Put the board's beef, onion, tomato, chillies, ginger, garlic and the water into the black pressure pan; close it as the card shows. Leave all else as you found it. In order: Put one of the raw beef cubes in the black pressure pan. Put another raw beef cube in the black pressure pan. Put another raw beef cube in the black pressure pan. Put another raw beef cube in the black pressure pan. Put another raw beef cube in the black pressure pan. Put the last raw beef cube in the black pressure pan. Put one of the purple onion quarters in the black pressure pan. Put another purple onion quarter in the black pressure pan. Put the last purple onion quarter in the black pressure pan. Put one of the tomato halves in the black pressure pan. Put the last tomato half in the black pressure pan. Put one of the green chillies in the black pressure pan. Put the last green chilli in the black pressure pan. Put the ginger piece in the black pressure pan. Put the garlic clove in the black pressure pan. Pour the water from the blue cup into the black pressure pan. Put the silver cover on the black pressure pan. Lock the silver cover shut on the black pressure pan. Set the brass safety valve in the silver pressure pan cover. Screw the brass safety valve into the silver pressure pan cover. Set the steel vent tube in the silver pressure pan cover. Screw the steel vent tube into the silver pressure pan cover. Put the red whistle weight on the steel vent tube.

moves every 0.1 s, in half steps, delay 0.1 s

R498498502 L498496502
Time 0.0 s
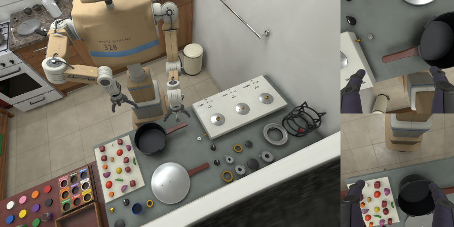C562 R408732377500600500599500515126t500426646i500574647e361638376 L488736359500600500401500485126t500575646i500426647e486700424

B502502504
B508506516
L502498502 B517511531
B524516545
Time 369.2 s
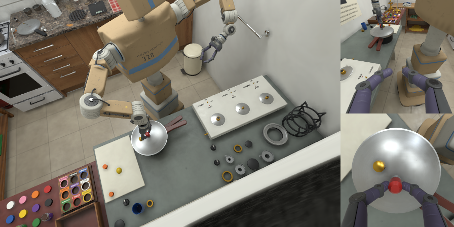C562 R441756343496600501542501591020t500478645i500514646e397658340 L536723459432553450441500581018t500518646i500483647e563653543

Rt500507498i500490497
Rt500501500i500499500
Rt500498500i500502500
Rt500496500i500504500
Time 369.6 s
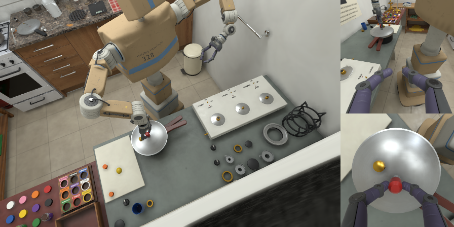C562 R441756343496600501542501591023t500476646i500516647e397658340 L536723459432553450441500581018t500518646i500483647e563653543

Rt500492500i500512500
Rt500492500i500513500
Rt500497500i500509500
Rt500502500
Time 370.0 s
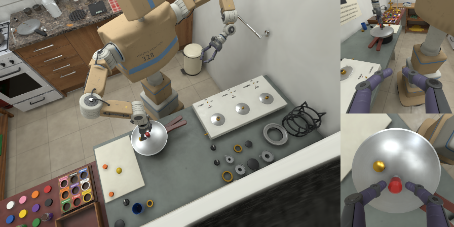C562 R441756343496600501542501591042t500469646i500527647e397658340 L536723459432553450441500581018t500518646i500483647e563653543

R498492500
R496484500
R498468504
R500446506e500466504
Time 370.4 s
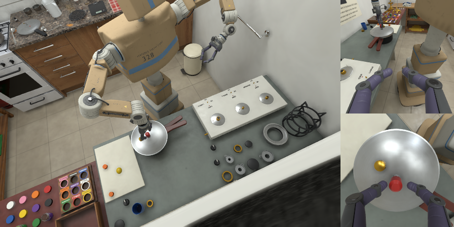C562 R441753344496600501542501591039t500472646i500528647e396657340 L536723459432553450441500581018t500518646i500483647e563653543

R508434514
R518440530
R522454536
R518472528
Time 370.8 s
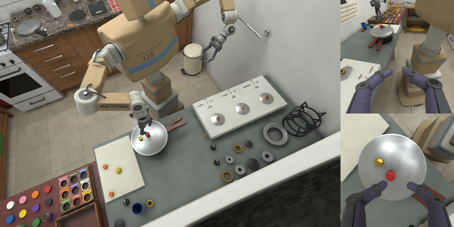C562 R444741349497600500542501591039t500472646i500528647e398649341 L536723459432553450441500581018t500518646i500483647e563652542

R510484518
hold
R498496502500500500500
hold
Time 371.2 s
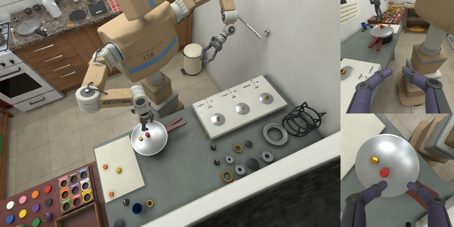C562 R446739351496600500542501591039t500472646i500528647e400648342 L536723459432553450441500581018t500518646i500483647e563653542

hold
hold
hold
hold
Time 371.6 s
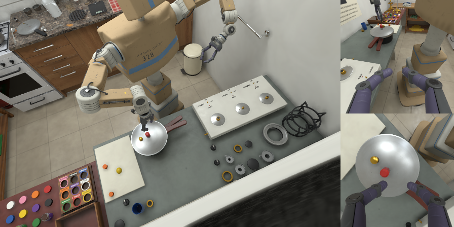C562 R446739351496600500542501591039t500472646i500528647e400648342 L536723459432553450441500581018t500518646i500483647e563653542

hold
hold
hold
hold
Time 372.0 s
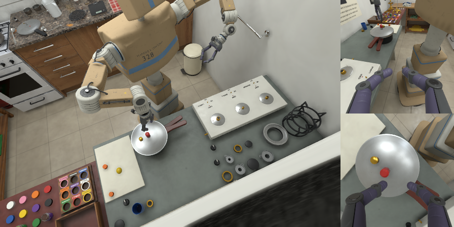C562 R446739351496600500542501591039t500472646i500528647e400648342 L536723459432553450441500581018t500518646i500483647e563653542

hold
hold
hold
hold
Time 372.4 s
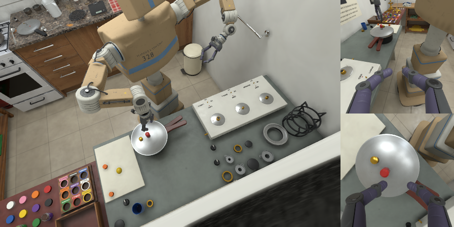C562 R446739351496600500542501591039t500472646i500528647e400648342 L536723459432553450441500581018t500518646i500483647e563653542

hold
hold
hold
hold
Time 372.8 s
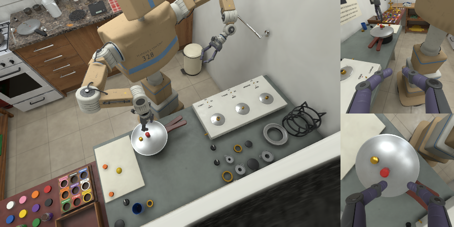C562 R446739351496600500542501591039t500472646i500528647e400648342 L536723459432553450441500581018t500518646i500483647e563653542

hold
hold
hold
hold
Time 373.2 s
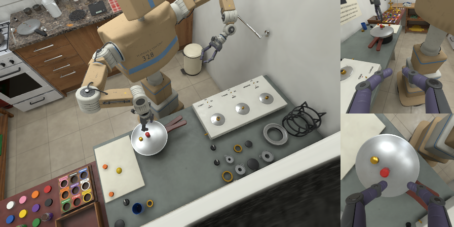C562 R446739351496600500542501591039t500472646i500528647e400648342 L536723459432553450441500581018t500518646i500483647e563653542

hold
hold
hold
hold
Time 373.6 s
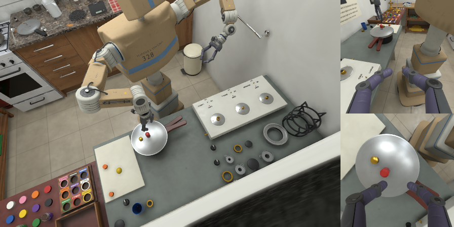C562 R446739351496600500542501591039t500472646i500528647e400648342 L536723459432553450441500581018t500518646i500483647e563653542

hold
hold
hold
hold
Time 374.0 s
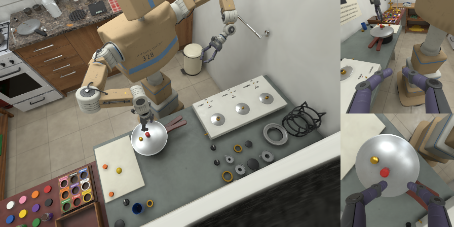C562 R446739351496600500542501591039t500472646i500528647e400648342 L536723459432553450441500581018t500518646i500483647e563653542

hold
hold
hold
hold
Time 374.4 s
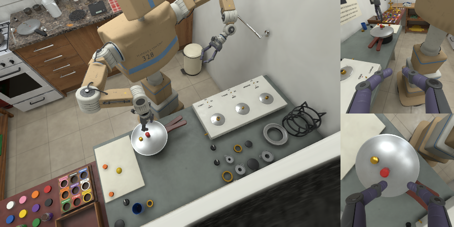C562 R446739351496600500542501591039t500472646i500528647e400648342 L536723459432553450441500581018t500518646i500483647e563653542

hold
hold
hold
R502496510t500496500i500504500e514492504
